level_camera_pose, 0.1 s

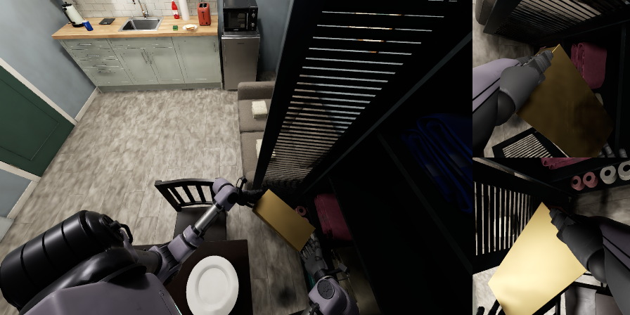R 259 737 63, -57 21 79, 54 82 17, 30, tips 55 104 75, 30 143 97, 5 154 102, -20 145 98, -44 122 85. L 126 737 193, 80 21 -56, -16 -83 -54, 30, tips 55 -104 74, 30 -144 96, 5 -154 101, -20 -145 97, -44 -122 85. Base. Camera 1069, 0 85 53, 100 0 0
R565684266443521579554582517030t500500500i500500500m500500500r500500500l500500500 L532684298580521444484417446030t500500500i500500500m500500500r500500500l500500500 B500500500

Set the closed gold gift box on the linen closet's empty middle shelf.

R564683267441516579551583521015i500499500m500482515r501496504 L533683297580516442479417449015i500501500m500520518r501504504l500501500 B538479467
